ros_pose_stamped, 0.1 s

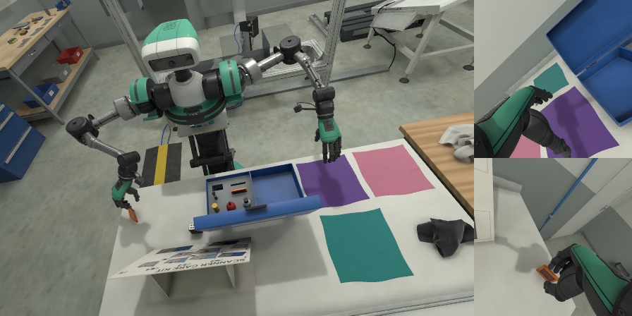R 451 -314 992, 0 -1 -100, 59 -81 1, 24, tips 15 27 124, 21 66 126, 4 66 126, -12 67 122, -28 69 109. L 400 518 1048, 1 0 -100, -100 0 -1, 96, tips 15 12 123, 21 -106 124, 4 -106 125, -13 -107 122, -28 -104 102. Base. Camera 943 200 1781, -62 -4 -78, 12 98 -14
right_pose: {position: {x: 0.4507, y: -0.3144, z: 0.9915}, orientation: {x: 0.951, y: 0.308, z: 0.001, w: 0.004}}
right_gripper: {position: 0.0242}
right_thumb: {thumb_x: 0.0151, thumb_y: 0.0271, thumb_z: 0.1242}
right_index: {index_x: 0.0209, index_y: 0.0663, index_z: 0.1258}
right_middle: {middle_x: 0.0039, middle_y: 0.0663, middle_z: 0.1256}
right_ring: {ring_x: -0.0125, ring_y: 0.0665, ring_z: 0.1217}
right_little: {little_x: -0.0276, little_y: 0.0687, little_z: 0.1092}
left_pose: {position: {x: 0.4004, y: 0.5183, z: 1.0481}, orientation: {x: -0.708, y: 0.707, z: -0.001, w: 0.002}}
left_gripper: {position: 0.0960}
left_thumb: {thumb_x: 0.0151, thumb_y: 0.0120, thumb_z: 0.1231}
left_index: {index_x: 0.0211, index_y: -0.1057, index_z: 0.1242}
left_middle: {middle_x: 0.0040, middle_y: -0.1062, middle_z: 0.1253}
left_ring: {ring_x: -0.0125, ring_y: -0.1069, ring_z: 0.1215}
left_little: {little_x: -0.0281, little_y: -0.1044, little_z: 0.1022}
base: {forward: 0.0000, left: 0.0000, turn_left: 0.000}

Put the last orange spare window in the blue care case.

right_pose: {position: {x: 0.4508, y: -0.3534, z: 0.9862}, orientation: {x: 0.967, y: 0.254, z: -0.003, w: 0.006}}
right_gripper: {position: 0.0246}
right_thumb: {thumb_x: 0.0151, thumb_y: 0.0269, thumb_z: 0.1243}
right_index: {index_x: 0.0209, index_y: 0.0662, index_z: 0.1258}
right_middle: {middle_x: 0.0040, middle_y: 0.0663, middle_z: 0.1256}
right_ring: {ring_x: -0.0125, ring_y: 0.0663, ring_z: 0.1217}
right_little: {little_x: -0.0275, little_y: 0.0693, little_z: 0.1092}
left_pose: {position: {x: 0.4005, y: 0.5185, z: 1.0480}, orientation: {x: -0.708, y: 0.707, z: -0.001, w: 0.003}}
base: {forward: 0.0001, left: 0.0000, turn_left: 0.000}
